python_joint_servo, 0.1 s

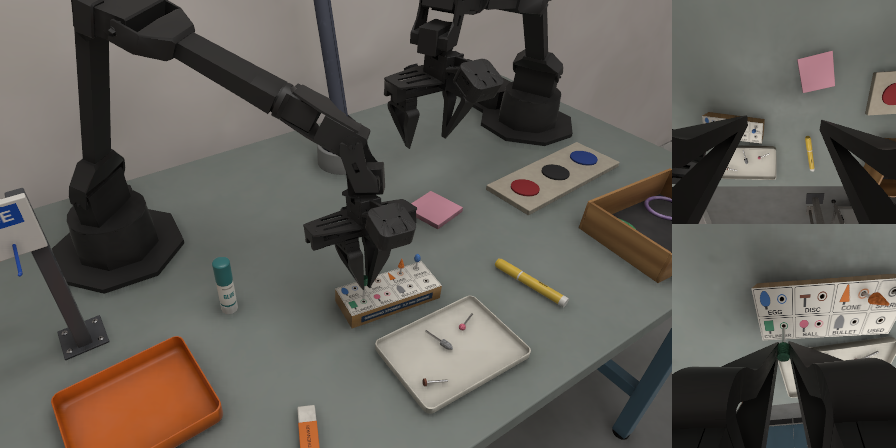R joints 46 16 99 -14 57 58, 396 -179 72, 25 -4 -97, 9 100 -1, 9. L joints 65 37 39 -1 103 64, 282 -3 200, 2 -1 -100, 1 100 -1, 66. Camera 842 -463 596, -69 37 -62, 48 88 -1
right.servo_j([0.809, 0.288, 1.729, -0.251, 0.988, 1.020])
right.gripper.move(0.009)
left.servo_j([1.137, 0.647, 0.681, -0.013, 1.799, 1.125])
left.gripper.move(0.066)

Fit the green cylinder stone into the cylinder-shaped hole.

right.servo_j([0.809, 0.291, 1.731, -0.252, 0.982, 1.020])
right.gripper.move(0.000)
